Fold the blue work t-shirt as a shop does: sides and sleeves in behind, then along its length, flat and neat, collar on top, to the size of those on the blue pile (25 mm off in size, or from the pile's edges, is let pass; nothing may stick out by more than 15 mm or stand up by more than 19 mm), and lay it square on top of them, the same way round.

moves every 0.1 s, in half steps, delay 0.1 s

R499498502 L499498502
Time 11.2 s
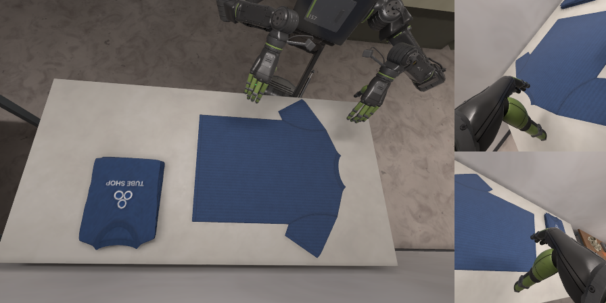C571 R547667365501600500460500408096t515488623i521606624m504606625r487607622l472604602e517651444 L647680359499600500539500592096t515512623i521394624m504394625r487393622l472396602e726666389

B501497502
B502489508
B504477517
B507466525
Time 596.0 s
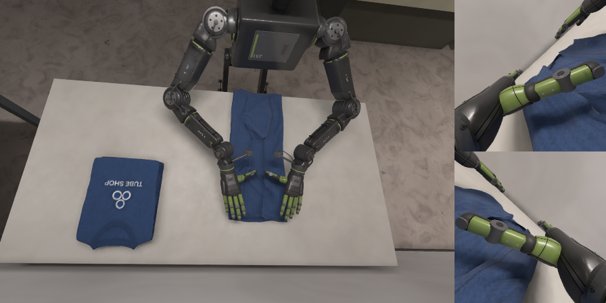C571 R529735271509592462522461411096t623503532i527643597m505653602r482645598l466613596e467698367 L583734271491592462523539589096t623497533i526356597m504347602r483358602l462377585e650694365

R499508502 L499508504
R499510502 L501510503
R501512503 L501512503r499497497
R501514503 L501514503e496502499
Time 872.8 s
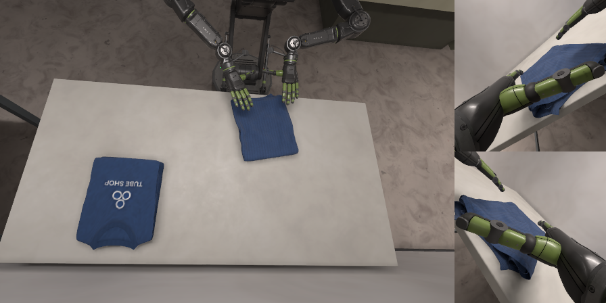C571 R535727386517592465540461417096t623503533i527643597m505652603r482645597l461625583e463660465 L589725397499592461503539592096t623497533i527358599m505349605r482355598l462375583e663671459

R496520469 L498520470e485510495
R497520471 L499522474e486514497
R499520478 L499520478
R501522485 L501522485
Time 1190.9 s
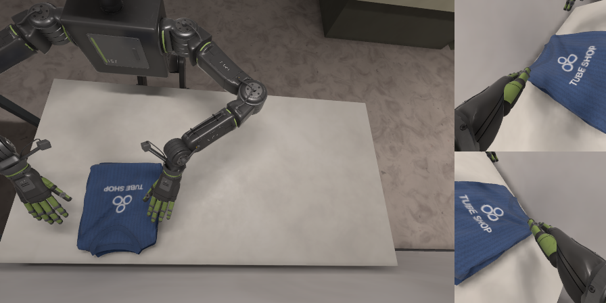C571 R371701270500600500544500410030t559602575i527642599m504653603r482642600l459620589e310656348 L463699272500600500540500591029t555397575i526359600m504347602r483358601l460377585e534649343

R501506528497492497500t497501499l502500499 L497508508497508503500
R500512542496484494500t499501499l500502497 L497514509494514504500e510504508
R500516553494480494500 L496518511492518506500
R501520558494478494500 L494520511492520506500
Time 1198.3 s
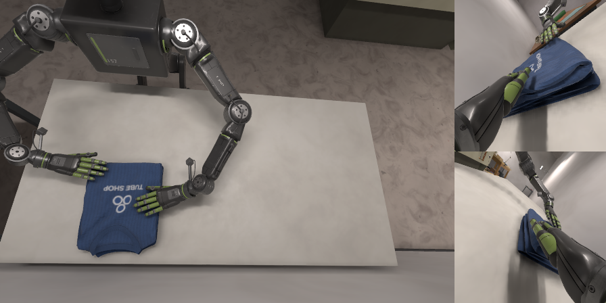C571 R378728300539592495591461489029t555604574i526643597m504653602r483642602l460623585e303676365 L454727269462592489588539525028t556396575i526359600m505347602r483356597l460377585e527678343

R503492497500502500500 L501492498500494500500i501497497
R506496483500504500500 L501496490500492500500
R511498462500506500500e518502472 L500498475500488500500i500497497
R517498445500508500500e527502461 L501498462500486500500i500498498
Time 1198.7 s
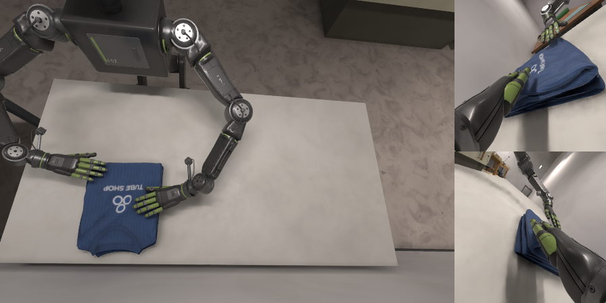C571 R379727297539592495591461487029t555604574i526643597m504653602r483642602l460623585e305676362 L454725267463592487587539530029t556396575i527356597m505347602r483356597l460377585e527677343

R521498433500508500500 L501500454500486500500i500499498
R521498433498508499500 L501498454500486500500
R519496441498508499500 L501496460500484500500i500501501
R513498458499508502500 L501496473500486500500
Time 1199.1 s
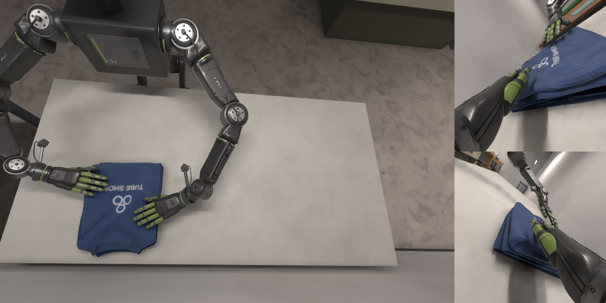C571 R383727282539592492590460482029t555604574i526643597m504653602r483642602l460623585e313678352 L454725256465592484583539539030t556396575i527355595m505347602r483356597l460377585e522677339

R508498477499506502500 L500498487498490499500
R503502492498504499500 L499502496498494499500
R500506500498502499500 L500508500
R501512503 L499512502
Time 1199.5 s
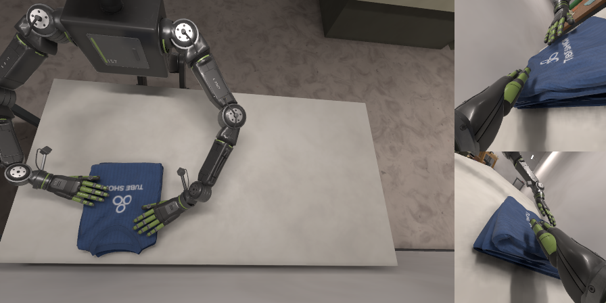C571 R385728277538592491589461478029t555604574i526643597m504653602r483642602l460623585e315679350 L454726253466592481580539545029t556396575i527356597m505347602r483356597l460377585e521678338

R501516503 L499516502
R499518502 L501518503
R499518502 L501520503
R501520503 L501520503
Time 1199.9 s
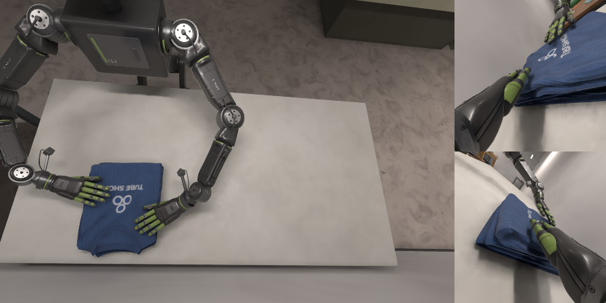C571 R385732277538592491589461478029t555604574i526643597m504653602r483642602l460623585e316681351 L454730253466592481581539545029t556396575i527356597m505347602r483356597l460377585e519680339

R501520503 L499520504
R500518500e508504494 L499516504
R499516502 L501516503
R499512502r499503495 L501512503e493502495
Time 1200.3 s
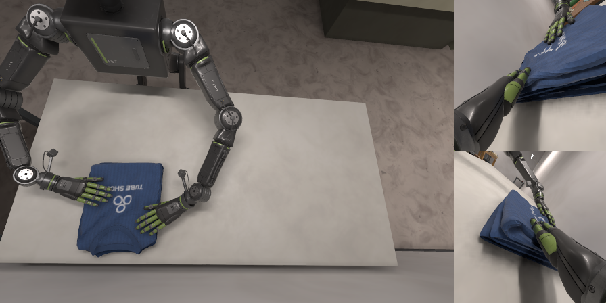C571 R385736277538592490589461478029t555604574i526644597m504653601r483642601l460623585e318683350 L454735253466592481580539545029t556396575i527356597m505347602r483356597l460377585e518683339

Ri501500500r499500499 L499506502
Rr499500498
Rr499500498 Lm500501501r499500501
Ri500499501r499501497
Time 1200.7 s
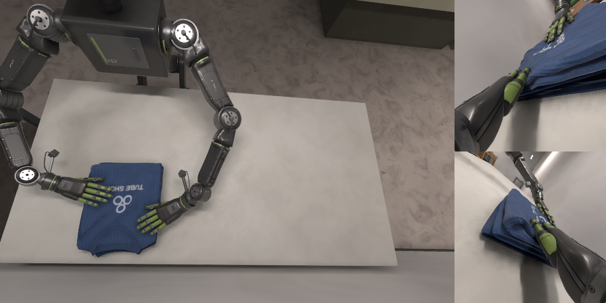C571 R385737277539592490589460479030t555604574i527644596m504654601r483643600l460623585e318683350 L454735253465592480580540545030t555396574i527356597m505346601r483355596l460377585e518683339

R501502503r499501496 Lr499501502
R501496503r499501495 L499496502r500501502
R501488503t500499501m500499501r499504492 L499488502m499501502
R499482502i500499501r499503494 L501482503r500502502
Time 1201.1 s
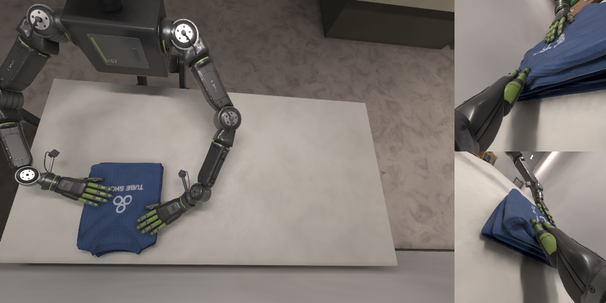C571 R385736277538592490589460478029t555604574i527644597m504654601r482644596l460623585e318683350 L454735253465592481580540545030t555396574i527356597m505346601r482354597l460377585e518682339

R499480502m500500501r500501501 L501480503
R499478502r501498505 L499478502r500500499
R501476503t500501499i500501500r501498504 L499476502m501500499
R501478503m500500499r500498503 L499476502
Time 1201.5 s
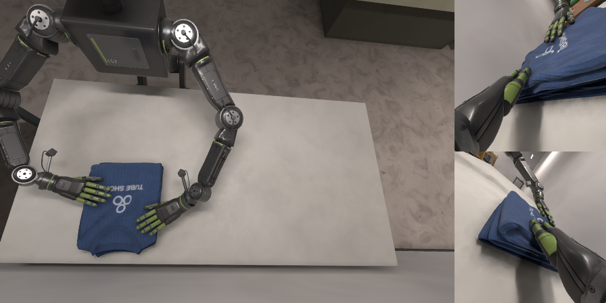C571 R385733277538592491589461478030t555603575i527643597m504654602r482646596l460623585e316681350 L454731253466592481580539545029t555396575i527356597m504347603r482356598l460377585e520680339

R499478502m500501498 L501478503
R499480502i500500499m500500499 L501480503
R499482502i500501498 L500482500
R501486503t501500500i500500499m500499501 L500484500
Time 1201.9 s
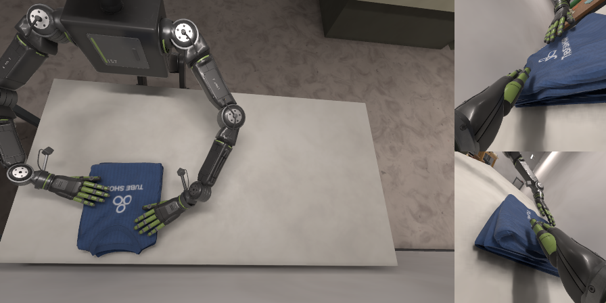C571 R385729277538592491589461478029t555604574i527643597m504654601r482645598l460623585e315679350 L454727253466592481581539545029t555396575i527356597m505347602r482355597l460377585e521678338

R500488500 L499488504
R499494496500506500500t501499500i500499501 L499494515500506500500
R498496487500510500500t497501501 L499496527500512500500
R497498473500512500500 L497496552500514500500e525496519
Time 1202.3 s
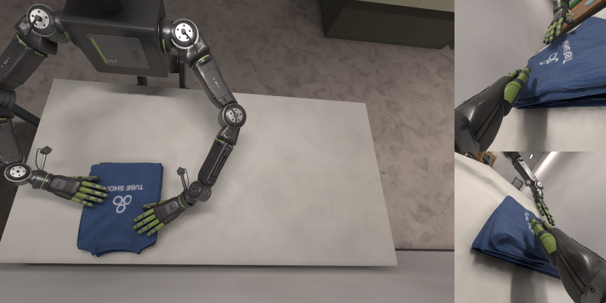C571 R385727276538592490589461476030t558603574i527643596m504653602r482645598l460623585e315679350 L454725255466592482582539542029t555396575i527356597m505347602r482355597l460377585e522677339

R496498458500514500500t494502500 L495498575500514500500e540494531
R496498450500516500500 L493498591499516502500e547496540
R496496446500516500500 L493498599499516502500
R495496447497516501500t504499500e526492473 L493496593500516500500
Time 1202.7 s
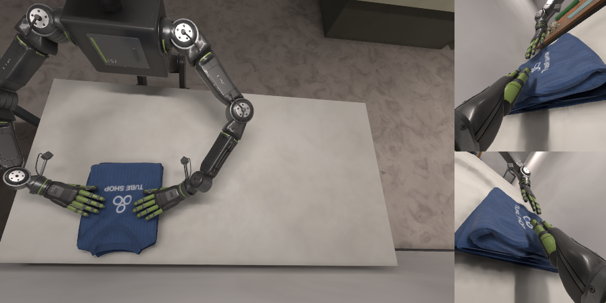C571 R384727266537592486586461466029t554604574i527643597m504653602r482645598l460623585e320679346 L453726272463592486586539533029t555396575i527356597m505347602r482355597l460377585e533676348

R494496456497514501500t498501500 L493496580502516501500
R495498471500514500500t500500501 L495498556502516501500
R499500485500512500500t500499500 L497500533500512500500
R500502494t501500500 L497502514500508500500
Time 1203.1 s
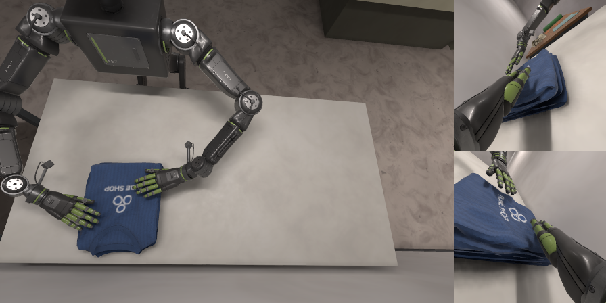C571 R383727257535592482581461457028t554605575i527643597m504653602r482645598l460623585e323677343 L452725287462592490589539522029t555396575i527356597m505347602r482355597l460377585e537676353

R498504499t501500500 L499506504
R499510502 L499510502
R499514504t497501500 L499512502
R501516504t499500500 L499514502
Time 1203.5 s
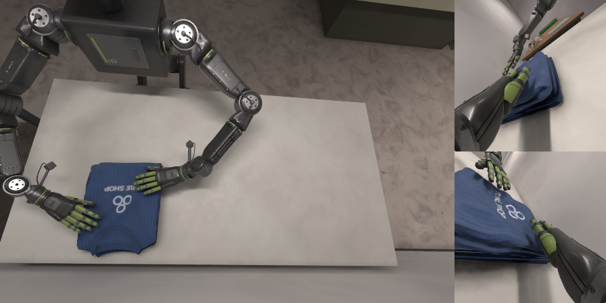C571 R382729256534592481581461456029t555604575i527643597m504653602r482645598l460623585e324679343 L451728288462592491590539521029t555396575i527356597m505347602r482355597l460377585e536677353

R501516503t501500500 L499516502
R501516503 L499518502
R499516502 L500518500
R499516502 L500516500
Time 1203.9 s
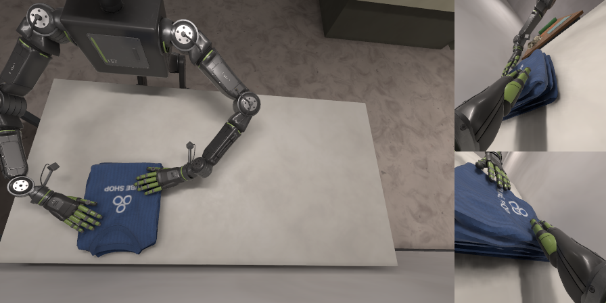C571 R383733257534592481581461456029t556604575i527643597m504653602r482645598l460623585e325681343 L451732288462592491590539521029t555396575i527356597m505347602r482355597l460377585e535680353

R499516502 L501516503
R499514502 L501516504
R501512503 L499512502
L499506502
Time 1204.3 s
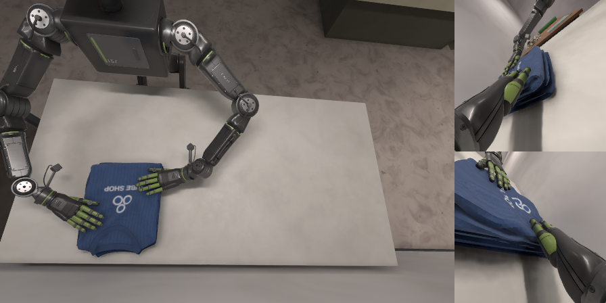C571 R382737257534592481581461456029t556604575i527643597m504653602r482645598l460623585e327683343 L451735288461592491589540521030t555396575i527356597m505347602r482355597l460377585e534682353

R499502502
hold
Rm501500501r501500500 Lm499500501r501500501
hold
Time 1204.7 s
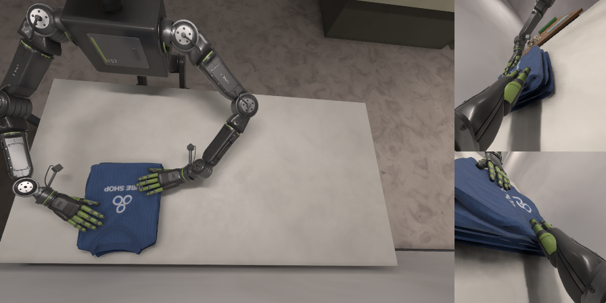C571 R382737257535592481581461456030t556604574i527643596m504654601r482645597l460623585e327683343 L451736288461592491589540521030t555396575i527356596m505346601r482354597l460377585e534682353

R499494502m501499502 L499496502i500501501e500490494
R499486502r500499501 L499492502
R499478502i500500501m500499500 L499486502m500501501
R499476502m500501498 L499482502
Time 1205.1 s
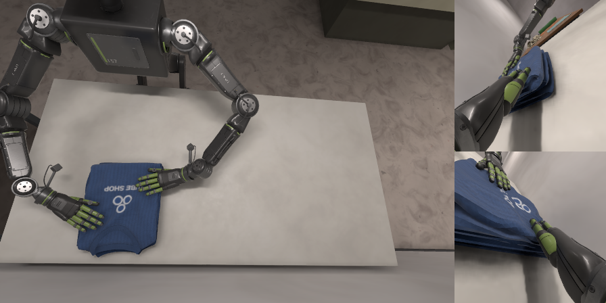C571 R382735257534592481581461456029t556604574i527644597m505653603r483645597l460623585e326682343 L451734288461592491589540521029t555396575i527357597m504347602r483355597l460377585e535680353

R501474503 L499480502r500500499
R499474502m500502497 L499478502m500500499
R499474502i500500499 L499476502r499500500
R499476502 L499476502
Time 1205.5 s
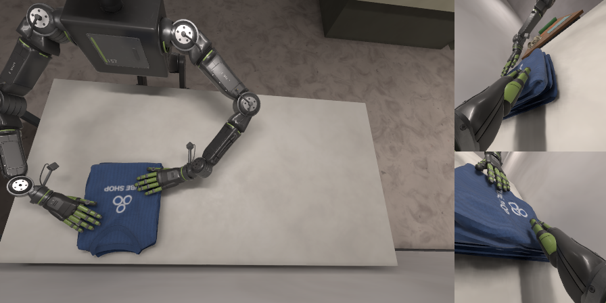C571 R382730257534592481581461456028t556604574i527643597m505651605r483645598l460623585e324680343 L451730288462592491590539521029t555396575i527357597m504347602r483355597l460377585e536678353

R501480503i500500499 L499476502
R500482500 L501474503500498500500
R498486495500506500500e495484496 L503474503501492496500
R498490489501514503500e495484496 L505474504503482492500
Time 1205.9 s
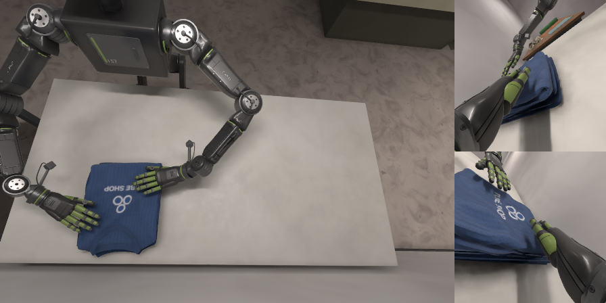C571 R382727256534592481580461455028t556604574i527643596m505651605r483645598l460623585e323677343 L452725288463592491590538523029t555396575i527357597m504347602r482355598l460377585e538675353

R495494477501518503500e505490491 L511474506503476491500
R492492463501518503500 L516474510505472491500
R490494456501520503500 L522474510505472491500
R492494457501520503500 L525472509505472491500e519448511
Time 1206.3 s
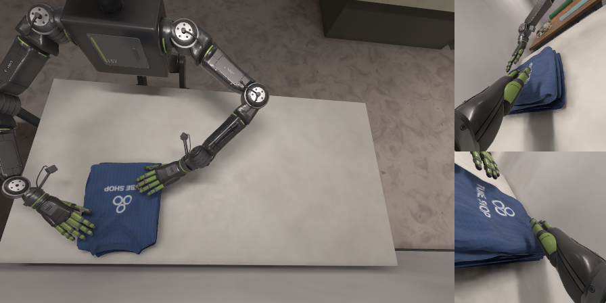C571 R380726248529593478574464443028t556604574i527643596m505651605r482645598l460623585e325675340 L456720289472595487585531542029t555396575i527357597m504347602r482355598l460377585e543665356

R493496466501518503500 L523472506505472491500
R495496477501516503500 L520470503506472489500
R497500490501512503500 L517470495508470490500
R498504499 L512468485510468491500
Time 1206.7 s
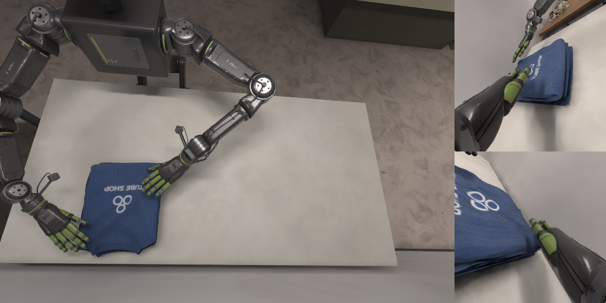C571 R379726242524594476567466434028t556604574i527643596m505651605r482645598l460623585e328673337 L461714289482597486576522561029t555396575i527357597m504347602r482355598l460377585e545657357

R499510502 L508466477512468489500
R499516502 L506464472512468489500
R499520502 L504466465512470491500
R501522503 L502466465511472493500
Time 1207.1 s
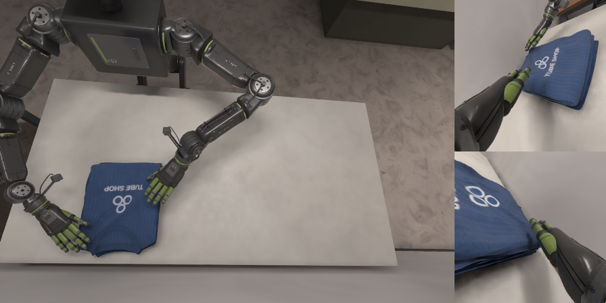C571 R379730242524594476567466434028t556604574i527643596m505651605r482645598l460623585e329675338 L463707283492599492560511579029t555396575i527357597m504347602r482355598l460377585e542654352

R501522504 L500468464509474493500
R499522504 L499468466509476493500
R499520502 L499472468506480494500e471480467
R499516502 L500476470506482494500e474478472
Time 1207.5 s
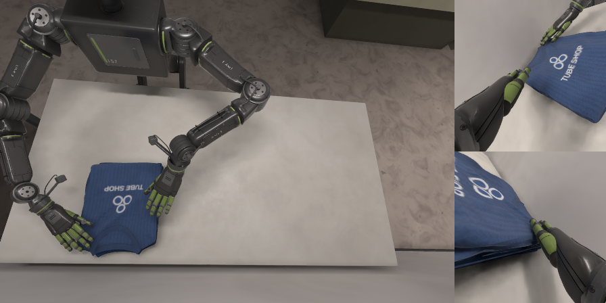C571 R379735242524594476567466434028t556604574i527643596m505651605r482645598l460623585e331679338 L463701275498600498545503589029t555396575i527357597m504347602r482355598l460377585e536650345

R501510503 L500484481504488495500
Rm500503496 L499492496501496498500
Ri500500501m499503495
Rm499503495
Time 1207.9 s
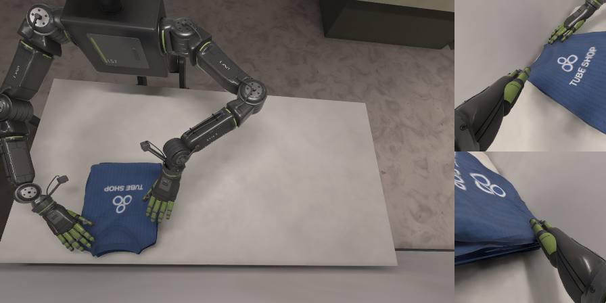C571 R379736242525594476567465434029t556604574i527644596m504652604r482645598l460623585e332680338 L463699272500600500540500592029t555396575i527357597m504347602r482355598l460377585e534648343

R499500502m500504494
Rm500503495 L500498500
R499496502m500503494 L499496497
R499492502m500503494 L498496493
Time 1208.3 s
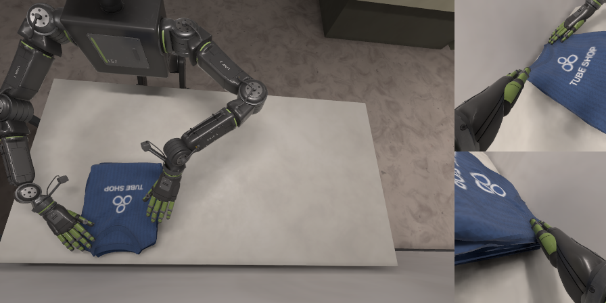C571 R379736242524594476567466434030t556604574i527644596m504654602r482645598l460623585e332680338 L463699272500600500540500591029t555396575i527357597m504347602r482355598l460377585e534648343

R499490502i500499501m500504492 L499494491
R499488504m500503495 L499492491
R499482504500502500500m500499500 L499492491
R499478504m500497505 L497492490
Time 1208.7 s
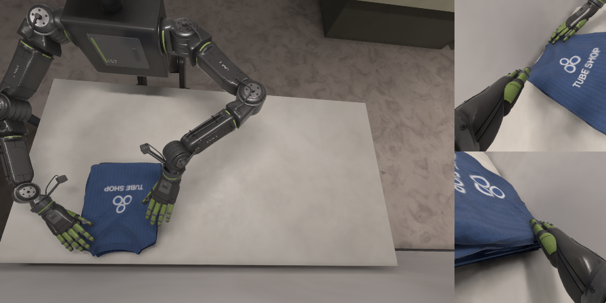C571 R379734242524594476567466434031t556604574i527643597m504657597r482645598l460623585e330678338 L463698269500600500540500591029t555396575i527357597m504347602r482355598l460377585e533648341

R501476504502502501500i500500499m500497505 L497492490
R498474506e489472496 L499492491
R498468506e488474498 L500494494
R497466508501502503500 L499496496
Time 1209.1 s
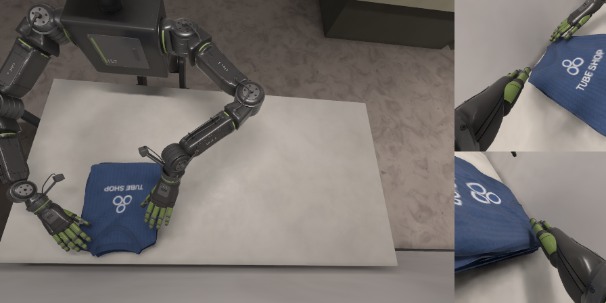C571 R379729243523594476566467433029t556604574i527643597m504654602r482645598l460623585e327673338 L463697267500600500540500591029t555396575i527357597m504347602r482355598l460377585e531647340

R497464509505504504500
R496462511507508505500 L499498502
R496458518512514508500
R493452525515516512500 L499496502
